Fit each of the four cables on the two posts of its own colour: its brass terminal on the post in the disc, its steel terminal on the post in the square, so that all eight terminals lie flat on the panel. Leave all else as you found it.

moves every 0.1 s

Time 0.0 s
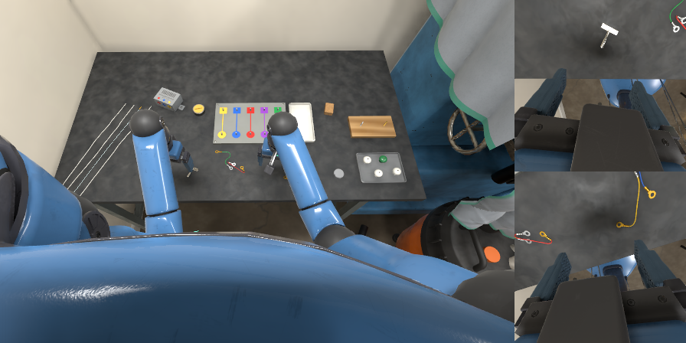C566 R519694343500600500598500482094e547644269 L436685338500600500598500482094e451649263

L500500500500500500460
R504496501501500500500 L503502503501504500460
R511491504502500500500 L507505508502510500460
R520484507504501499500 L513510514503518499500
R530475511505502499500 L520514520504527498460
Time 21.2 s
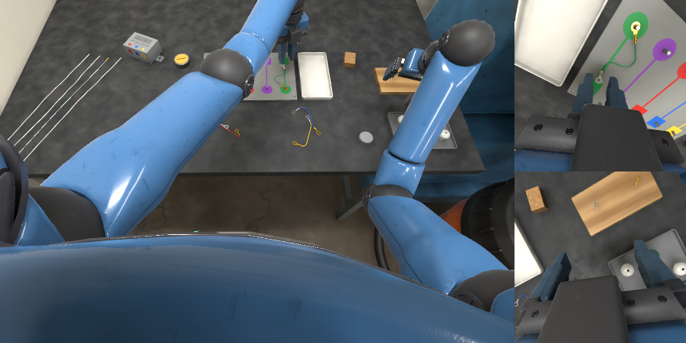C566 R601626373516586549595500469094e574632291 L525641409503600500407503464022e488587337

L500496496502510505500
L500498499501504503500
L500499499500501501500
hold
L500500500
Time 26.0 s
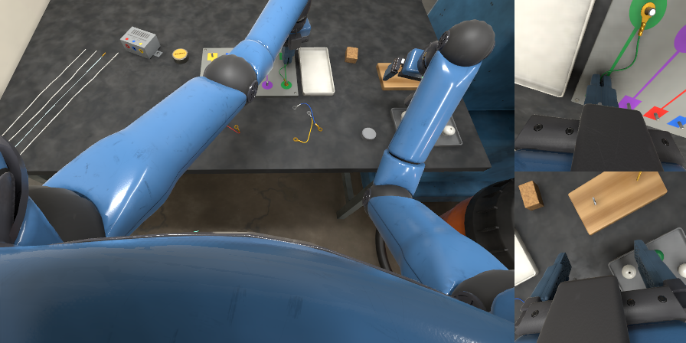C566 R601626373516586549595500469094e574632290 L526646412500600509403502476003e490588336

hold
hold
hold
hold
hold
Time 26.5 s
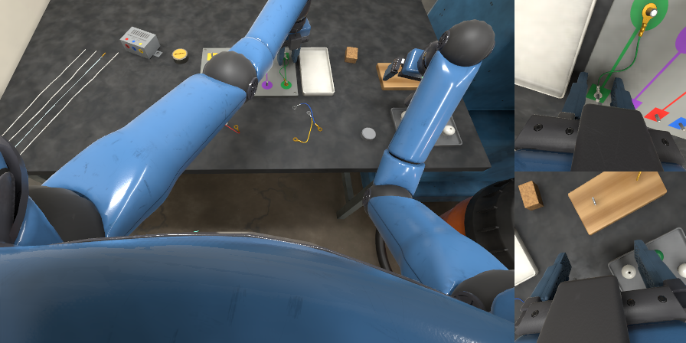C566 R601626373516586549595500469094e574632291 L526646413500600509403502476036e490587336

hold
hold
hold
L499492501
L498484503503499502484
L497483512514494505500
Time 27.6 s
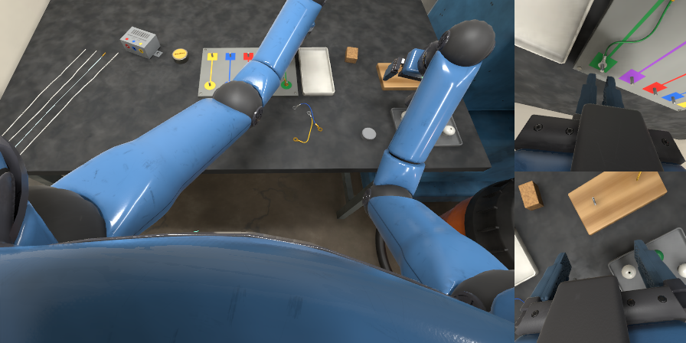C566 R601626373516586549595500469094e574632290 L523640421484591539407500463014e493598329

L500499500
hold
L500500500500500500495
L500504500
L500507500
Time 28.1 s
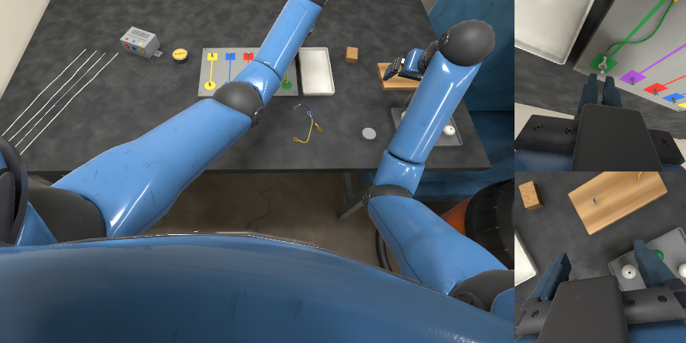C566 R601626373516586549595500469094e574632291 L524640421484591539407500463009e493598329

L500509499
L500508499
L500507500
L500506500
hold
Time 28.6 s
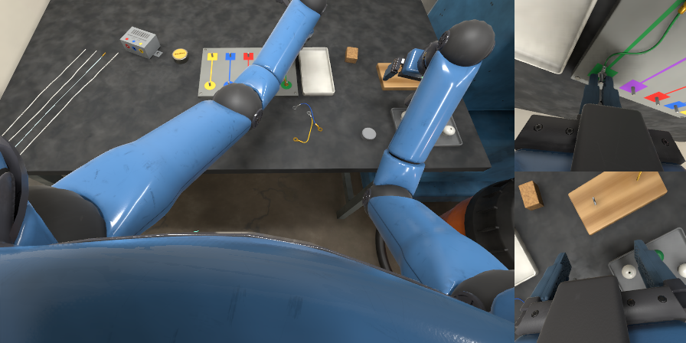C566 R601626373516586549595500469094e574632290 L524645421484591539407500463009e493599329

L500501499
hold
hold
L500500500
L500500500500500499527
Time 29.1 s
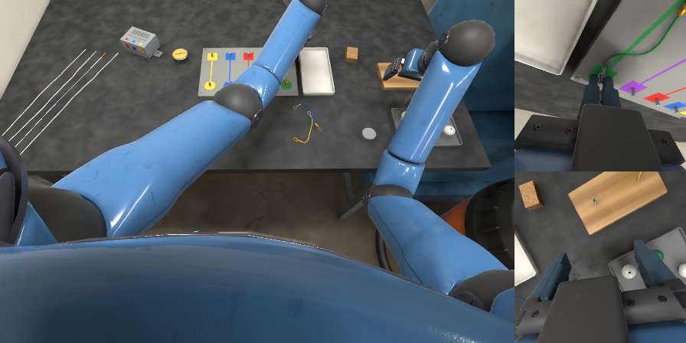C566 R601626373516586549595500469094e574632291 L524645421485591539407500463009e493599329

hold
L500499500
hold
hold
hold
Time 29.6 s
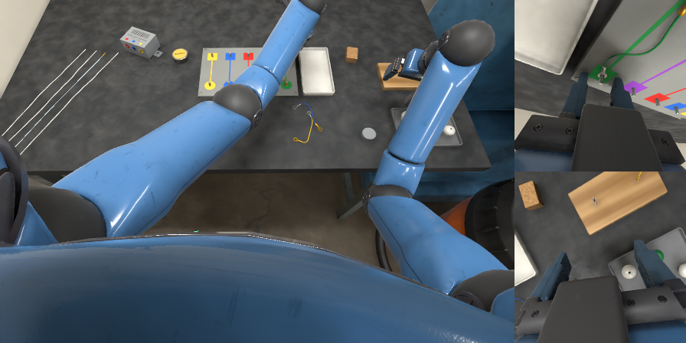C566 R601626373516586549595500469094e574632290 L524645421485591539407501463036e492599329

hold
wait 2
L500491499
L500483494499500500480
L500484479496502499500
L500491464494504498478
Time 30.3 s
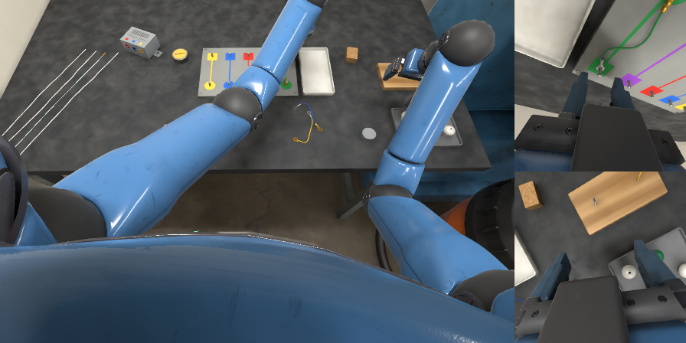C566 R601626373516586549595500469094e574632290 L524639416486592537406500465036e492602327

L500496462494505498500
L500499466494504499500
L500502465494504499500
L500505463493505499500
L501505470494504499500
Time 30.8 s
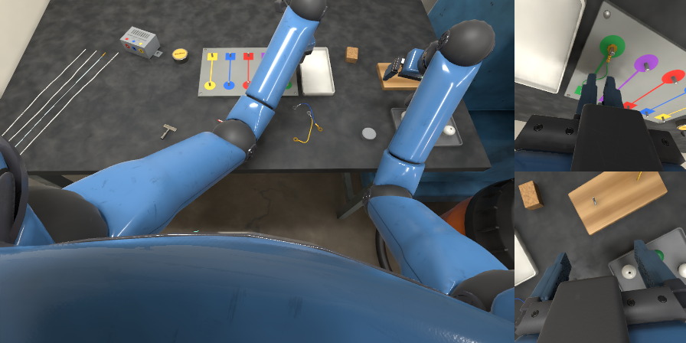C566 R601626373516586549595500469094e574632290 L524639396492596528404500473014e489616318

L500503480496502499500
L500502489
hold
hold
L500499500
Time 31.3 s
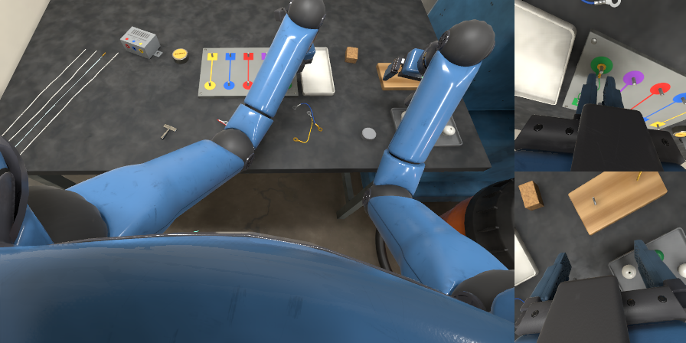C566 R601626373516586549595500469094e574632290 L524640391494597525403500475014e489619316

hold
hold
L500504500500500500496
L500508500
L500509500
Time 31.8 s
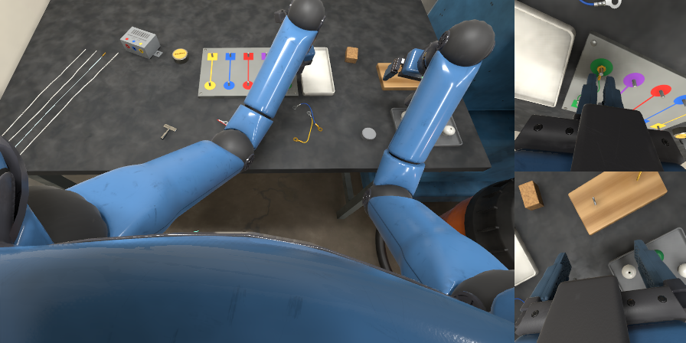C566 R601626373516586549595500469094e574632291 L524642391494597525403500475009e488619315

L500507500
L500507499
L500506499
L500504500
hold
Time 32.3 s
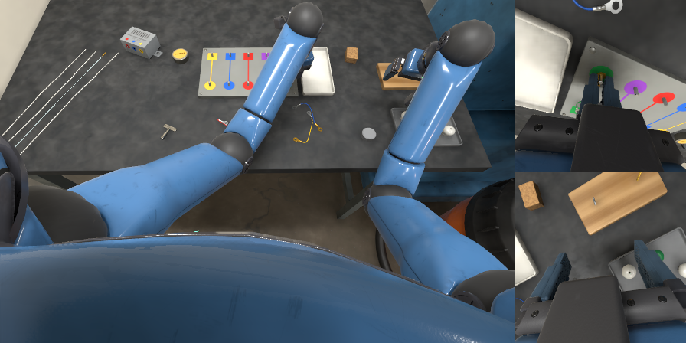C566 R601626373516586549595500469094e574632291 L524645391494597525403500475010e488620315

hold
L500499500500500500527
hold
hold
hold
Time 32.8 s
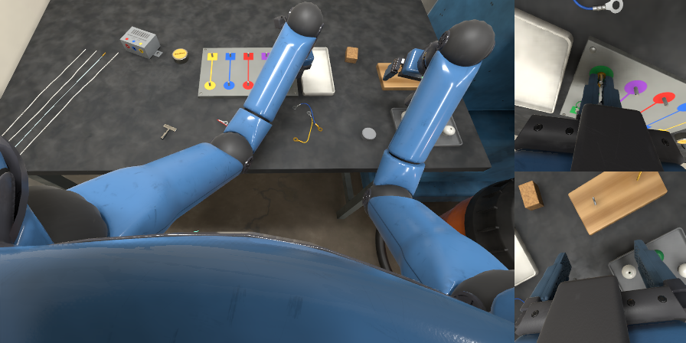C566 R601626373516586549595500469094e574632290 L524645391494597525403500475010e488620315

hold
hold
hold
hold
R500498500 L500498500
R500494500e500494500 L500494500e500495500
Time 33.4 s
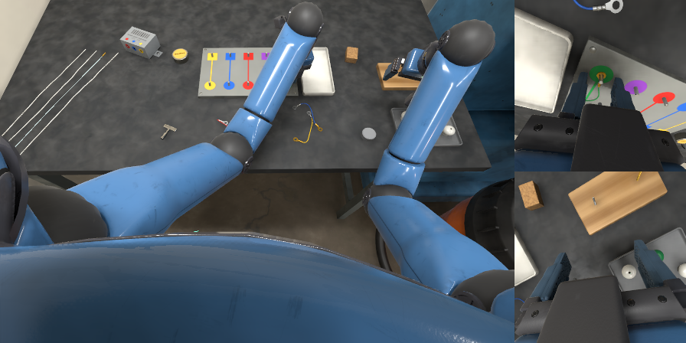C566 R601625373516586549595500469094e574632291 L524645391494597525403500475037e488620315

R500488499e500488499 L500487500e500488500
R500481499e500482500 L500481499e500482500
R499477499e500479501 L499477499e500480500
R500474500e501477503 L500475500e501478501
R500477500e500479502 L500477500e500479501
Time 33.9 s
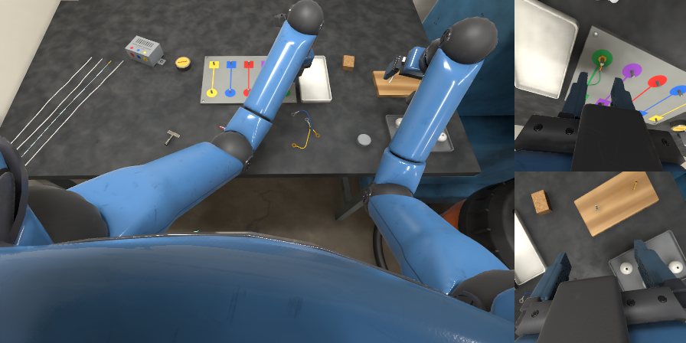C566 R601624373516586549595500469094e575631292 L524643391494597525403500475037e488620315

R500480500e500480500 L500480500e500480500
R500481500e500480500 L500481500e500480500
R500480500e500480500 L500480499e500480500
R500479500e500480500 L500479499e500480500
R500479500e500480500 L500479500e500480500
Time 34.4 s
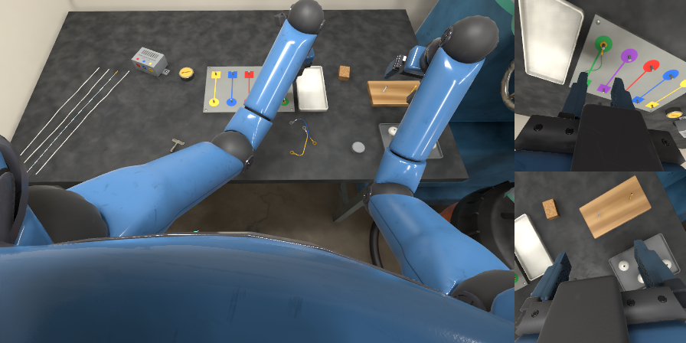C566 R601624373516586549595500469094e575631292 L524643391494597525403500475037e488620315

R500480500e500480500 L500480500e500480500
R500479500e500480500 L499480500e500480500
R500479499e500480500 L499480500e500480500
R499481499e500481499 L500480500e500480500
R500481500e500481499 L500480499e500481500
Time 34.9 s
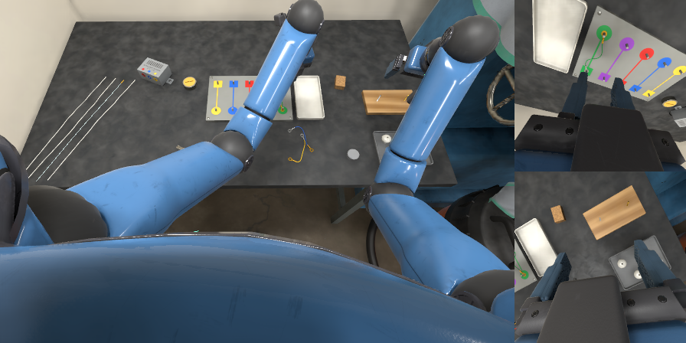C566 R601624373516586549595500469094e575631291 L524643391494597525403500475037e488620315

R500481500e500481499 L500482499e500481499
R500485500e499482497 L500486500e499482498
R500492500e499489497 L500491500e499488499
hold
hold
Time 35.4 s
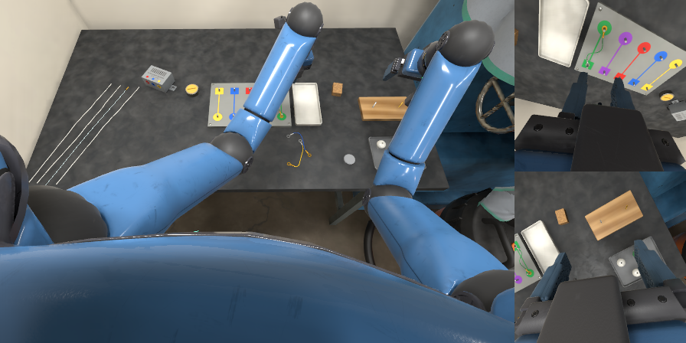C566 R601626373516586549595500469094e574632291 L524645391494597525403500475037e488620315

hold
hold
hold
L497501497499493500489
L493504495499485499500
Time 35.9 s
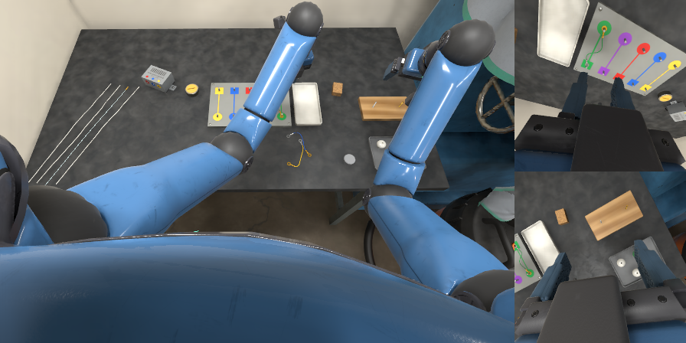C566 R601626373516586549595500469094e574632291 L523645390493597524404500471037e488620315

L489506492500475497500
L485508490500467494500
L484509490501463492500
L484510489502462490500
L485509489503462488500
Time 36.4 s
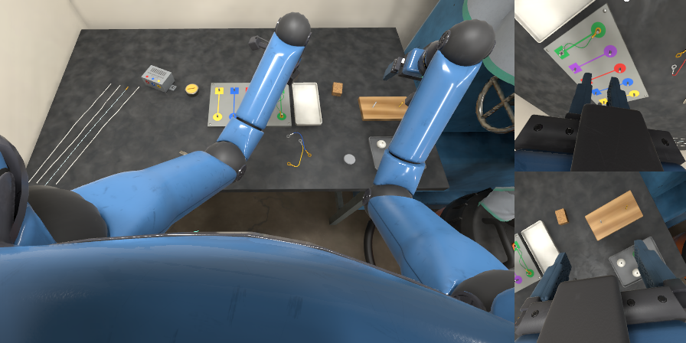C566 R601626373516586549595500469094e574632291 L517649386491598520434509425026e483626311

L486509490504463487500
L485509490503463487500
L485510489500463486500
L485510490498463486500
L485510490497463487500
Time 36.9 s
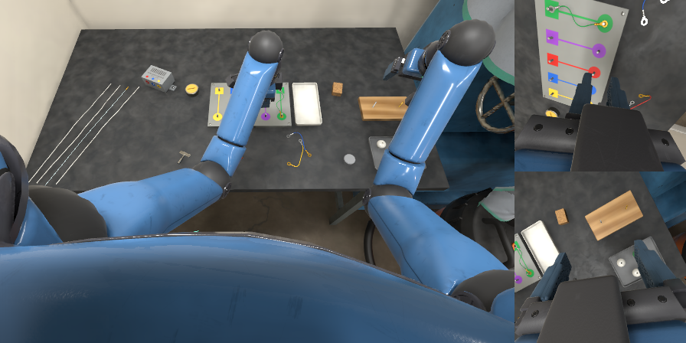C566 R601626373516586549595500469094e574632291 L508656379503598521512520403026e474634304

L485510489496463489500
L485510488495462491500
L485509489495462492500
L485509489496463492500
L484510489497462493500
